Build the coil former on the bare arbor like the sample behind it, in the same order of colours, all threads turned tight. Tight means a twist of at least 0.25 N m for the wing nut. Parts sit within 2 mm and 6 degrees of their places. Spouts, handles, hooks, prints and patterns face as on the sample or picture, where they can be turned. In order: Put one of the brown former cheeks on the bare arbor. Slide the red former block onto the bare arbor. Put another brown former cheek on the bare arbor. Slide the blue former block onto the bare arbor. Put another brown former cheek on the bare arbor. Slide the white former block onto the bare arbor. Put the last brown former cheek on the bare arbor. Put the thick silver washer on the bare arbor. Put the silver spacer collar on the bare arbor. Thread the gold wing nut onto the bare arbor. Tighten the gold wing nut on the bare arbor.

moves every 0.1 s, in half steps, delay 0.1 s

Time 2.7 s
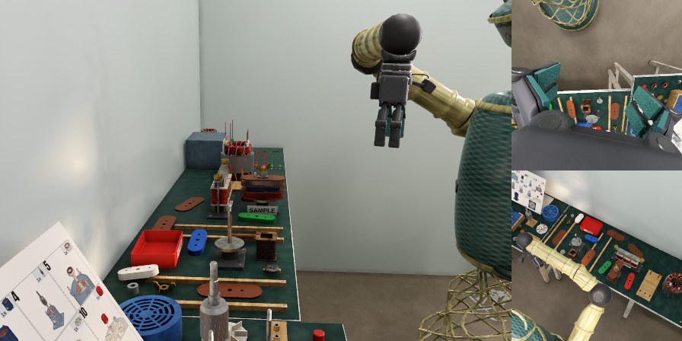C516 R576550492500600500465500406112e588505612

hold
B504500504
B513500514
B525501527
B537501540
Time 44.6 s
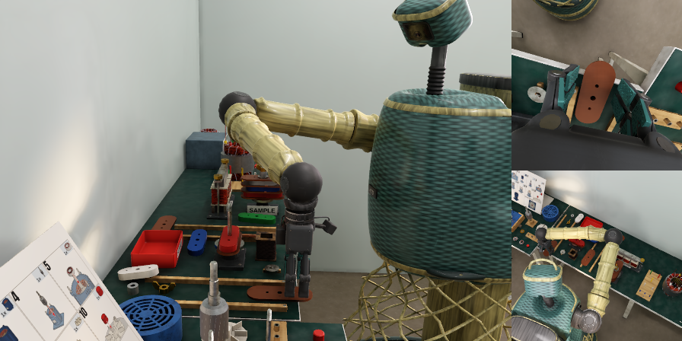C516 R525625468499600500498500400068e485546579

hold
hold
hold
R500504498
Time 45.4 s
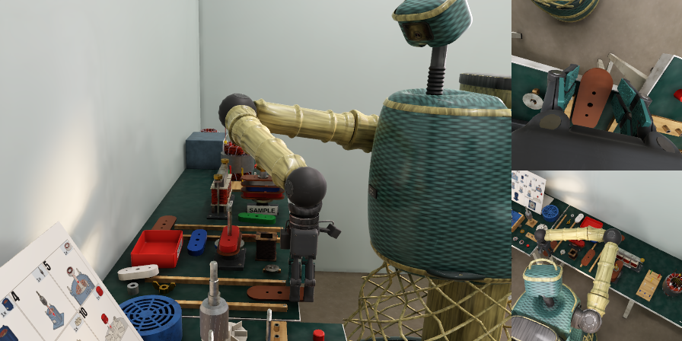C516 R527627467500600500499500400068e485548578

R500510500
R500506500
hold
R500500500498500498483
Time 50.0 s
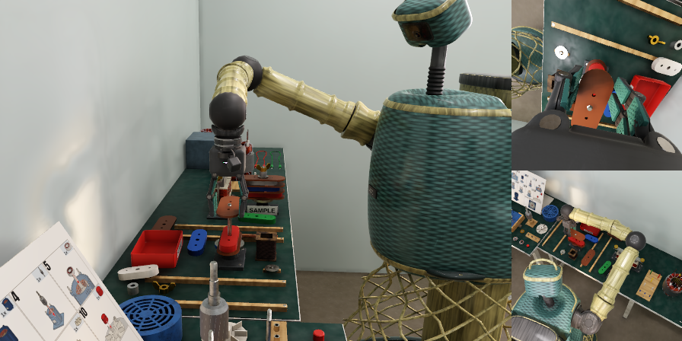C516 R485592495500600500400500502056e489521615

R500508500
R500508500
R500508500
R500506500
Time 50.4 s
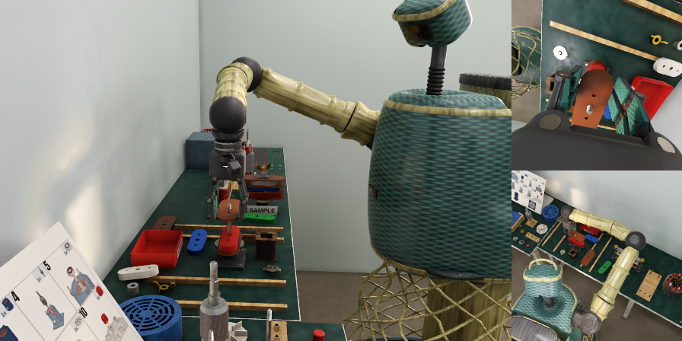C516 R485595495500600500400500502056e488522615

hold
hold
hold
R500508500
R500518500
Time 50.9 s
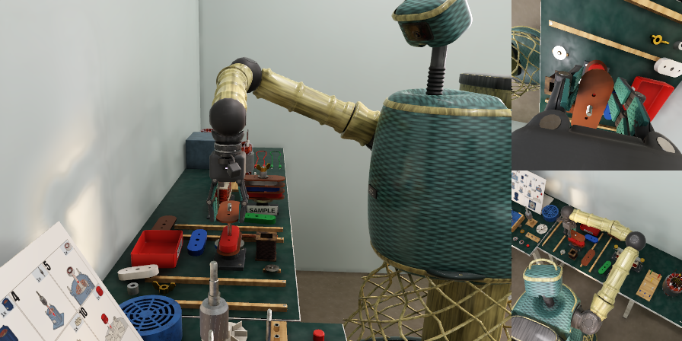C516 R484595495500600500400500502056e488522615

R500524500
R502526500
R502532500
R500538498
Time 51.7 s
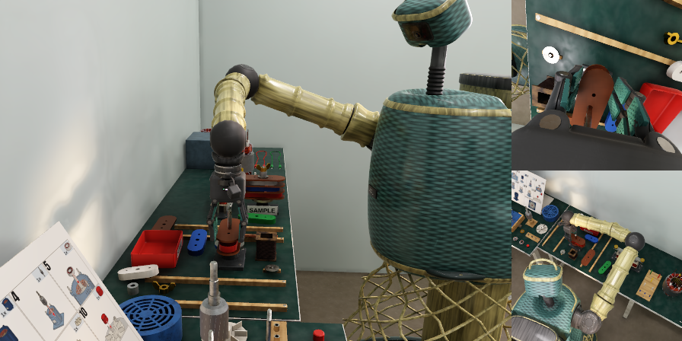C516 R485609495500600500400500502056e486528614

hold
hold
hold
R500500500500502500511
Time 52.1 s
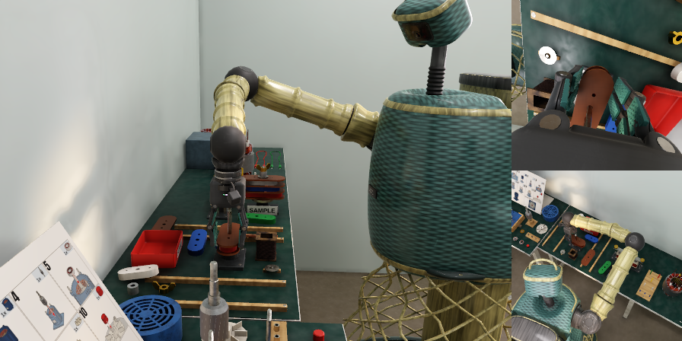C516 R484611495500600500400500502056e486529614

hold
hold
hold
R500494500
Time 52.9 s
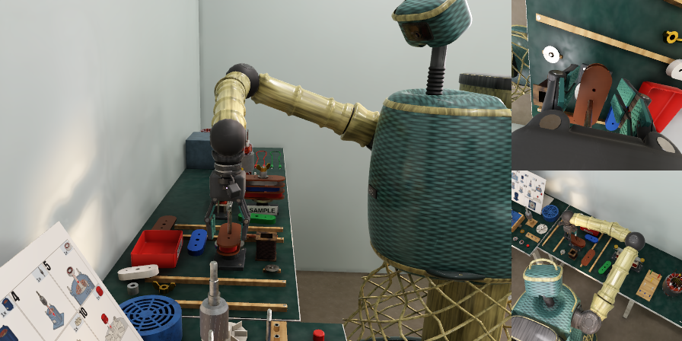C516 R485605495500600500400500503067e486527614

R493408507504500503500e515460506
R480418523504500501495
R460442551504500501500
R445464571504500501491
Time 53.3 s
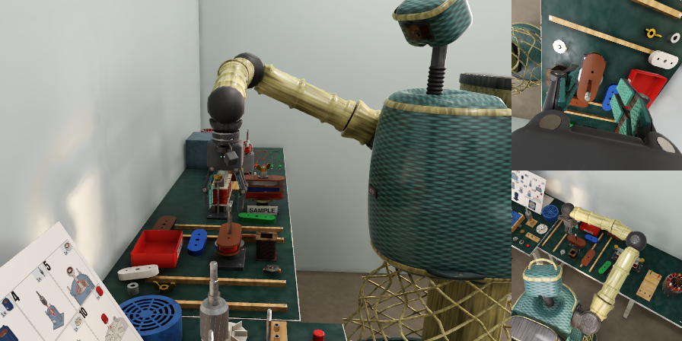C516 R483589498498600502400498503065e490518616

R440474578506500503500
R440478578506500503495
R440480578
R448504567504500501500
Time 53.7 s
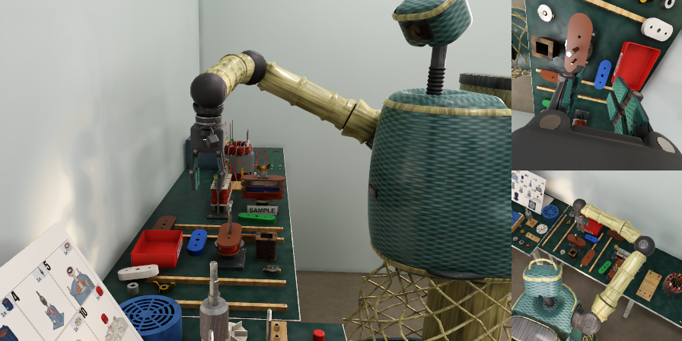C516 R469582516497600506400497503051e492516630

R465546546506498503500e494526525
R483582520508498503500e485538506
R495598507
R500594502504500503500
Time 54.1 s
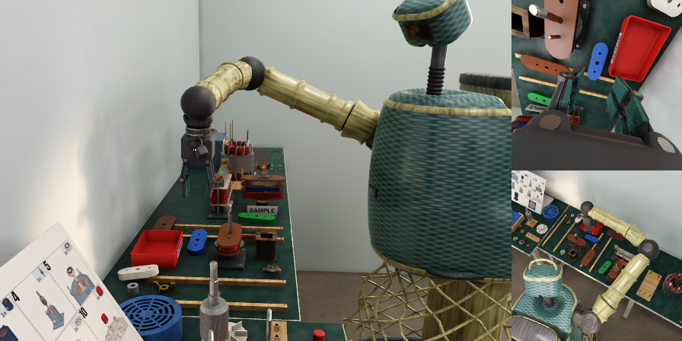C516 R462593525496600509400496502051e491522637

R502586500504500503500
R502568498
R500546500502500500500
R500522500
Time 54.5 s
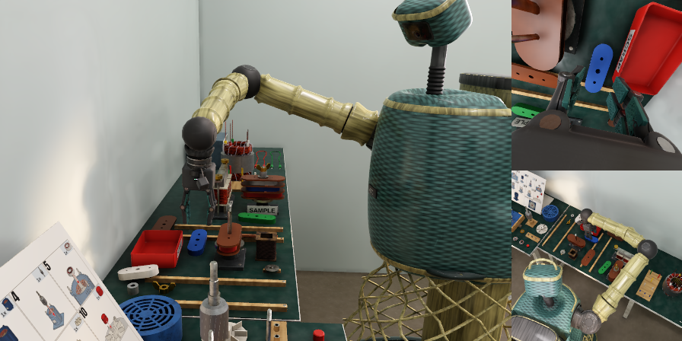C516 R462610525495599511400495502051e488529635

R502508498
hold
R500500500
hold
R500502500
R500504498
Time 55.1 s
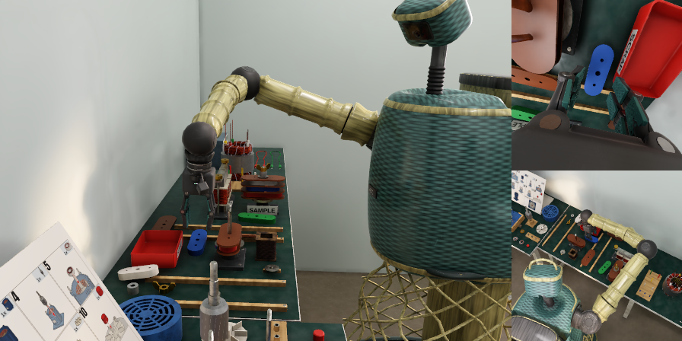C516 R462612525495599511400495502051e488530634

R500508500502500500500
R500510500
R500510500
R500510500
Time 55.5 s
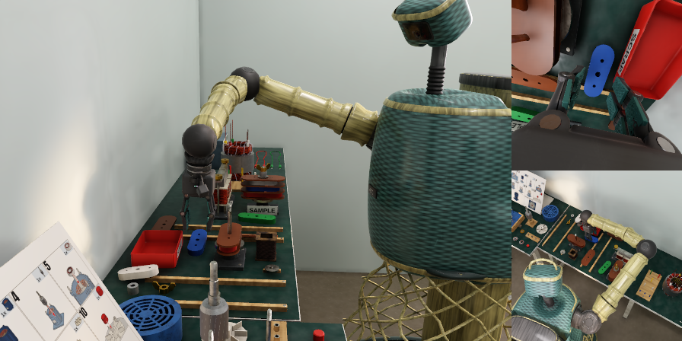C516 R462614525495599512400495502050e487530633

R500510502
R500510502
R500510500
R500512500
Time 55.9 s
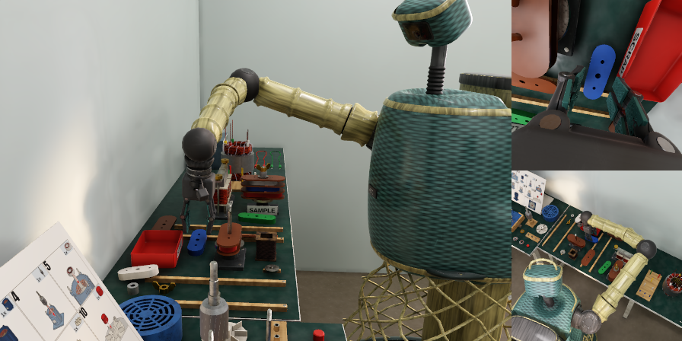C516 R462616526495599512400495502051e487532634

R500512500
R500510502
R500510502
R500510500
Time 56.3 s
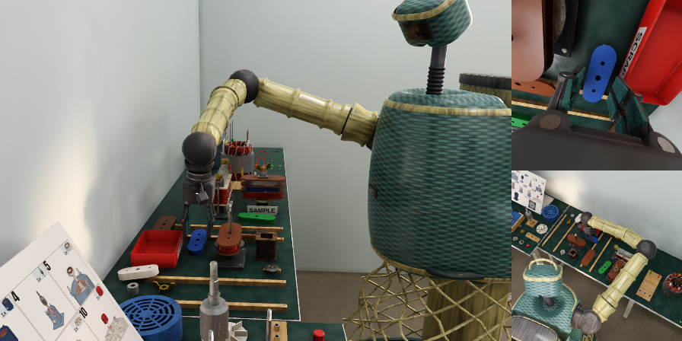C516 R462619526495599512400495502051e487533633

R500510500
R500512502
R500512502
R500510502
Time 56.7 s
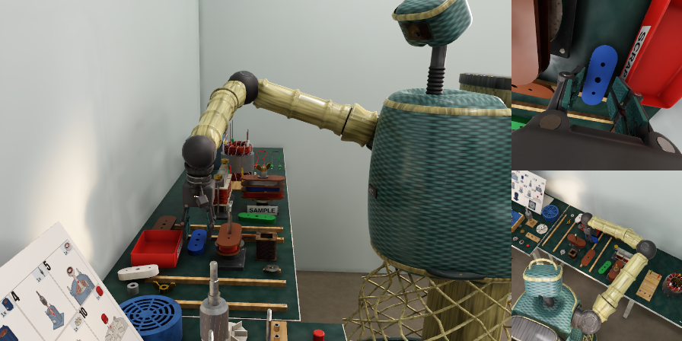C516 R461621526495599512400495502051e486534633

R500510500e497514504
R500510500e497514504
Re498508500
R500500500
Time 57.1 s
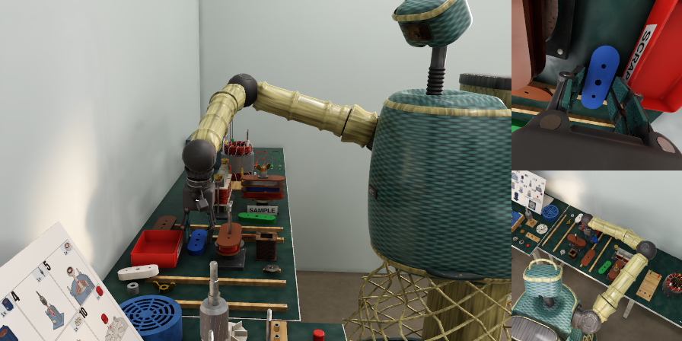C516 R461624526495599512400495502051e486536634

R502500500
hold
hold
R500504500500500498500
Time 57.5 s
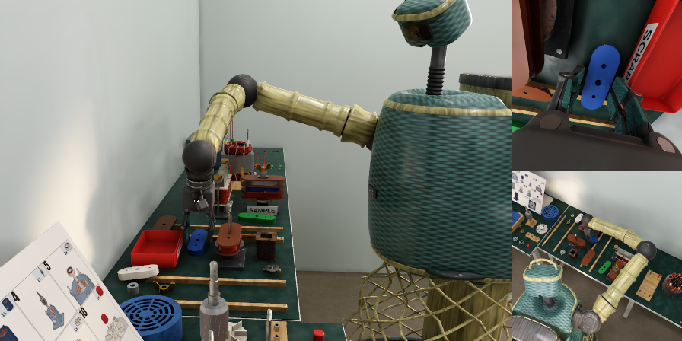C516 R461624526495599512400495502051e486537634

R500508500
R500508500
hold
hold
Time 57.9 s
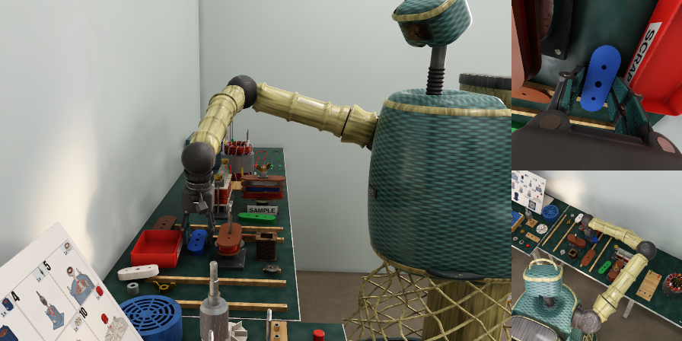C516 R461625526496599512400496502051e486537634

R500500500500500500478
hold
hold
hold
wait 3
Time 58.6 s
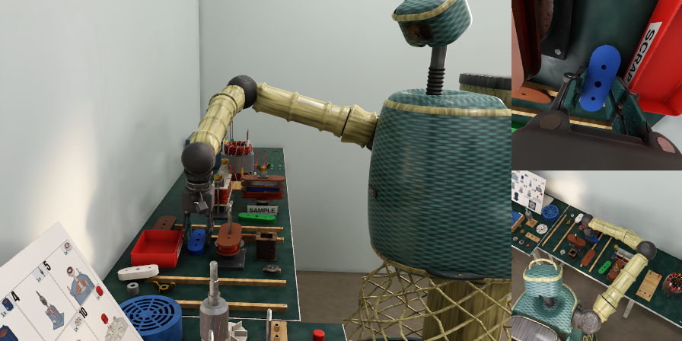C516 R461625527496599512400496502042e486537634

hold
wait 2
R500488498
R501476496
R503464494
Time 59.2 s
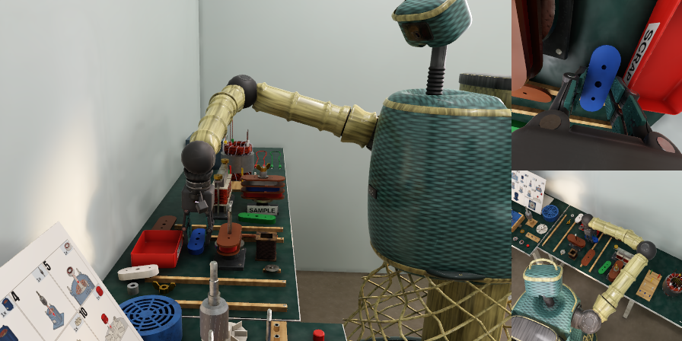C516 R461625526496599512400496502042e486537634

R503456494
R501452494
R501450494
R501442496498500500500
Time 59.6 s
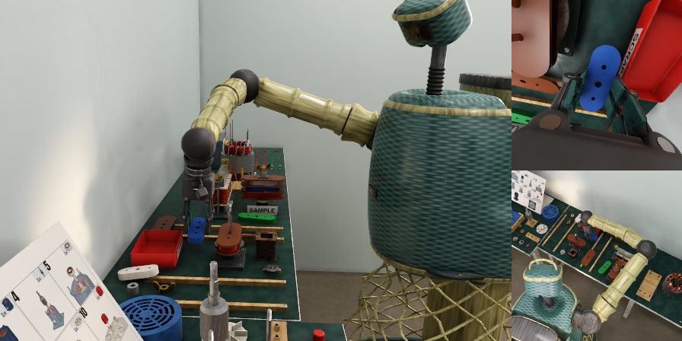C516 R462616525496599512400496502042e487532634

R502428498496500499500
R505414497494500499500
R511406492494500499500
R529414478494500499500
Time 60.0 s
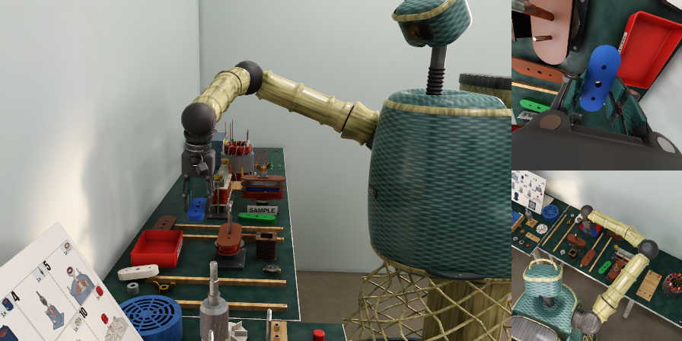C516 R462598524496600509400496502042e490525636

R550426465494500501500e510468485
R567446453494500501500
R574464448494500499500
R572488450494500499500
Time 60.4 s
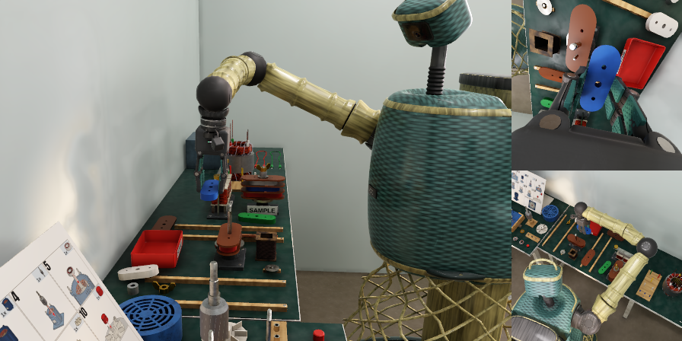C516 R474584516495600504400495502042e493518634

R559504456494500499500
R538516473
R516522488496500499500
R505516497
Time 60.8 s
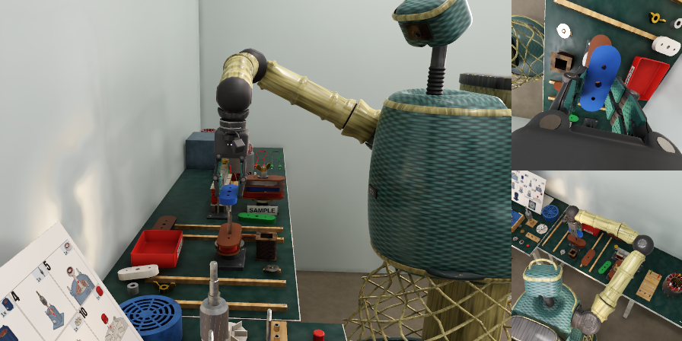C516 R485585508495600501400495502042e493515628

hold
hold
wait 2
R498502500
R500506500
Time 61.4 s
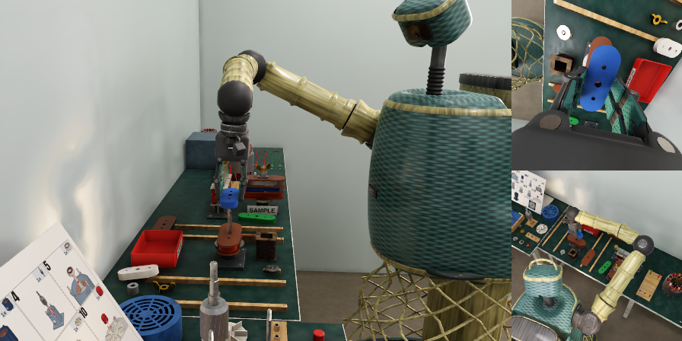C516 R485586508496600500400496502042e492516628

R500510500502500500500
R500510500
R500510500
R500510500
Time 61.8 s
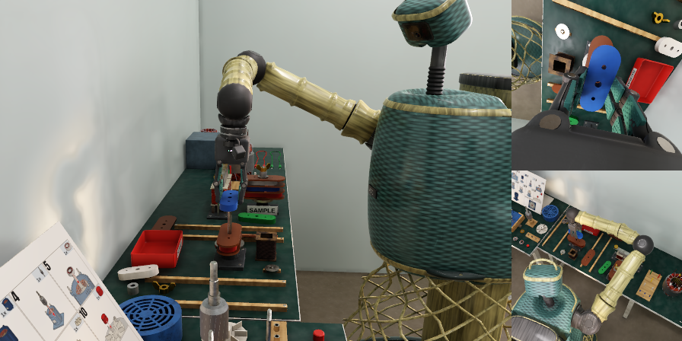C516 R485588508495600501400495502042e492517627

R500510500
R502510500
R502510500
R500510500
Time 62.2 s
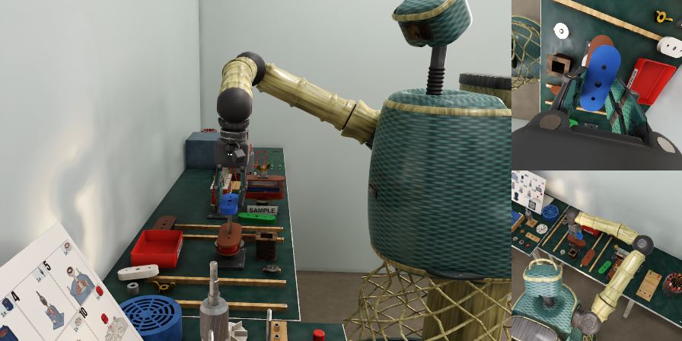C516 R485591508495600501400495502042e491518627

R500510498
R500508498
R500508500
R500506500
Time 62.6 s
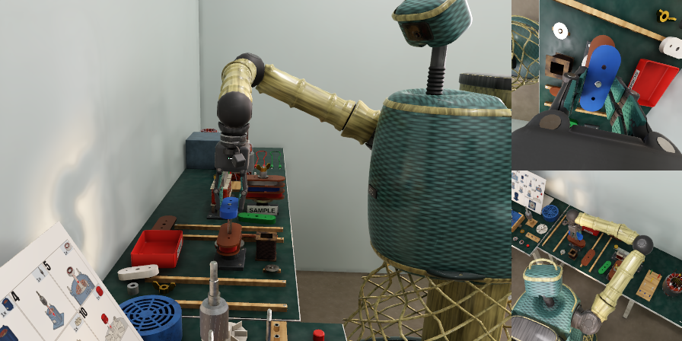C516 R485593508496600501400496502042e491519627

R500504500
hold
hold
hold
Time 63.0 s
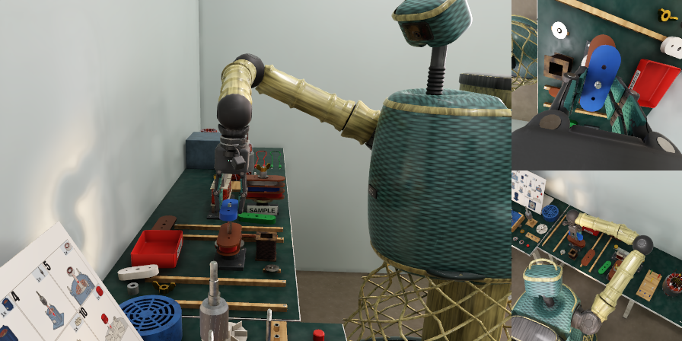C516 R485594508495600501400495502042e491519627

R502510500
R502522500
R500528500
R500532500
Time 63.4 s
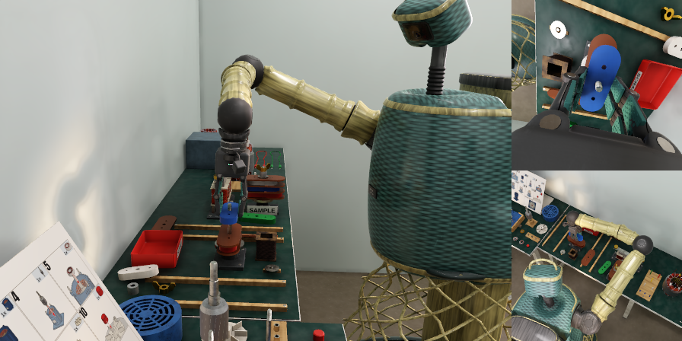C516 R485597508495600501400495502042e490520627

R502542500e488530498
R502548500e488530498
R500538500
R500522500
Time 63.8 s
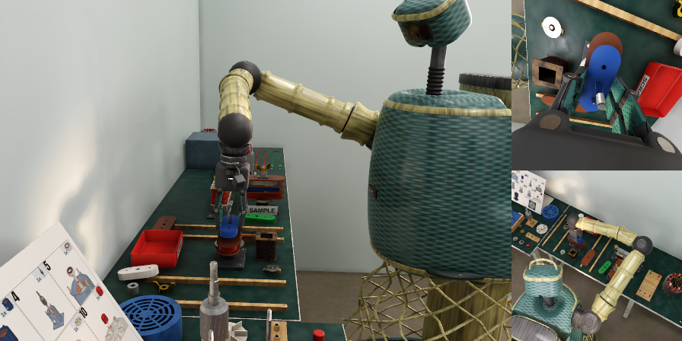C516 R485605508495600501400495502042e488525626

R502510498
hold
hold
R500500500500500500511
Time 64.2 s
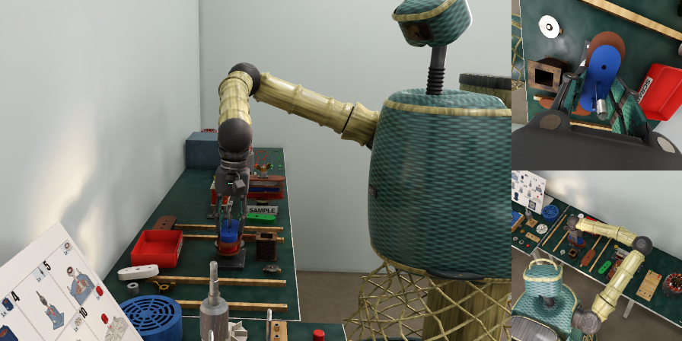C516 R485608508495600501400495502042e488526626

hold
hold
hold
R500498500
R502488500
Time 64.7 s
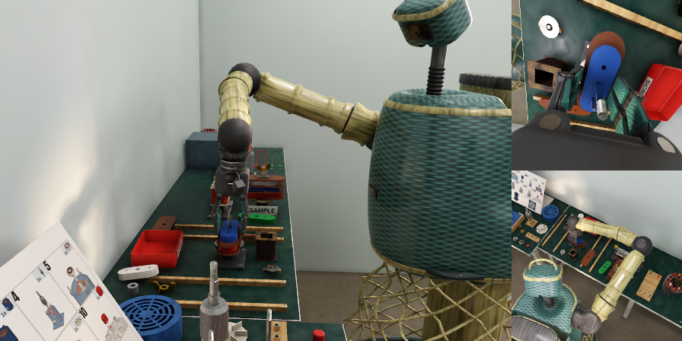C516 R485608508495600500400495502053e488527626

R502474500500498500500
R502450498498488500500
R500430498498474500500
R500416500496460499500
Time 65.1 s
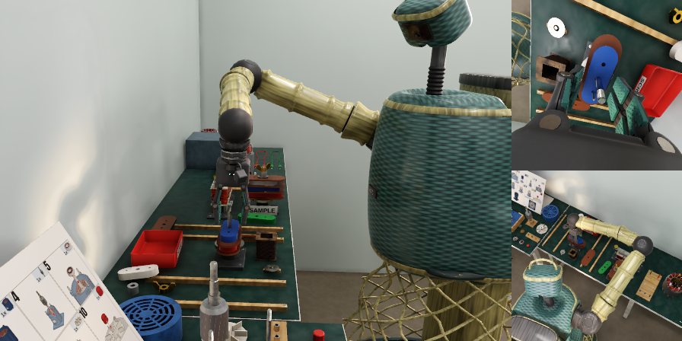C516 R485600508495600499400495495053e489524627

R500412500496452499503
R503426508496450499500
R509450520496448499505e503512539
R516492543494448501500
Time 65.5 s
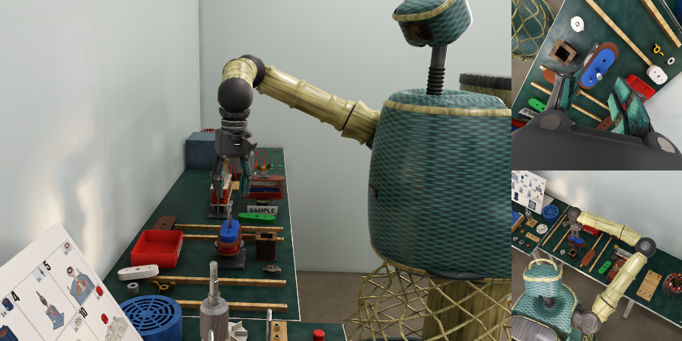C516 R486583509496600495408495460059e491520632

R521530562494450501505
R524548572493450503500
R526554572495448503505
R526554572495448503500
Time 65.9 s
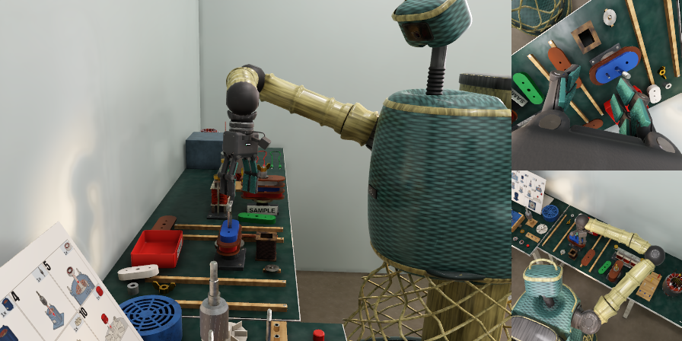C516 R490589523497599488431490429067e492528648

R526554572495450503504
R526552572495450505500e522556586
R525554566495450505500e523560580
R519564547493452505500
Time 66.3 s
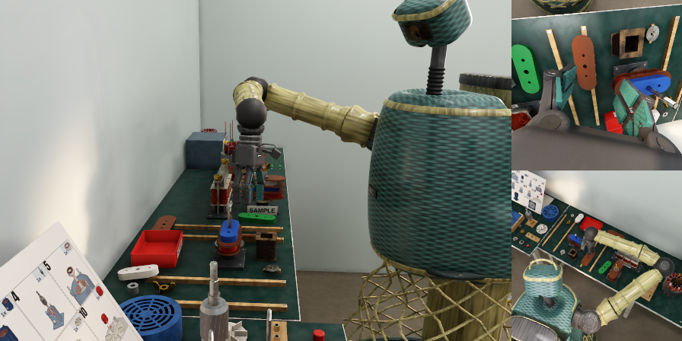C516 R496601539499599484464484408074e496540666

R510574528495454505500
R505572509497468506500
R503562496497482504500
R501548492
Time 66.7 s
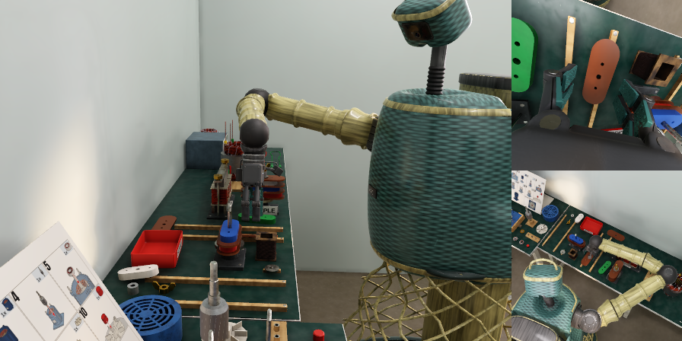C516 R498617544500598480492480402074e499552676

R499530494500498500500e493522491
R501514496
hold
hold
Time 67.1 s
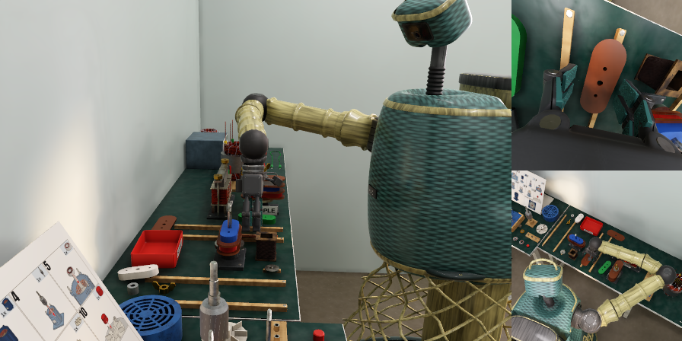C516 R498622543500598479494479402074e498556675

hold
R504504499
R511508495
R513516494
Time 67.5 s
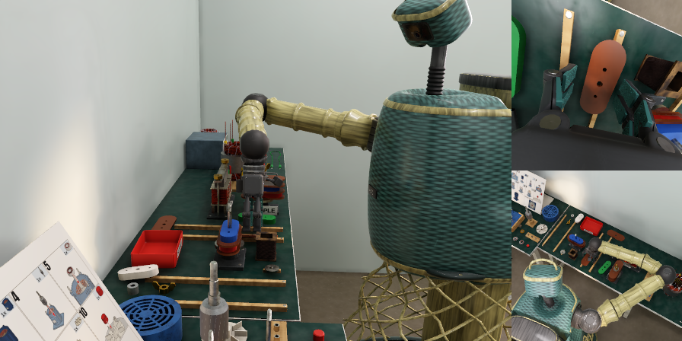C516 R499623543500598479494479402074e498556675

R511522494
R507520495
R503512496
hold
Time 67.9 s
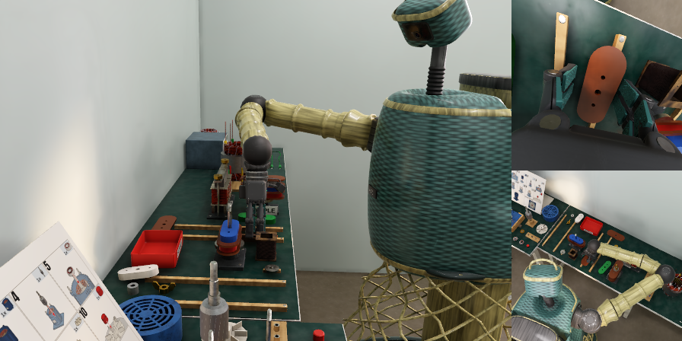C516 R501627542500598479494480402074e497558673

R500502500
R500500500502500500477
hold
hold
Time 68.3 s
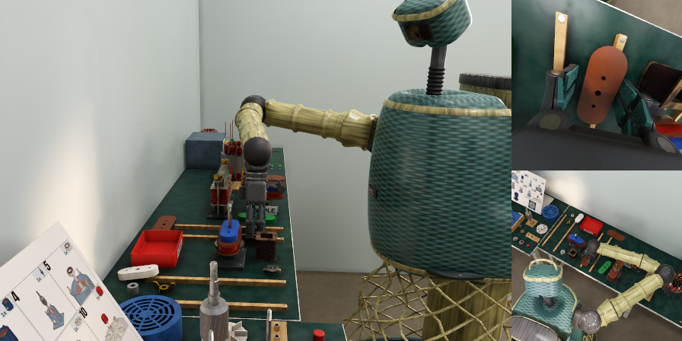C516 R501627541500598480494480402060e496558673

hold
hold
R500500500500502500492
hold
hold
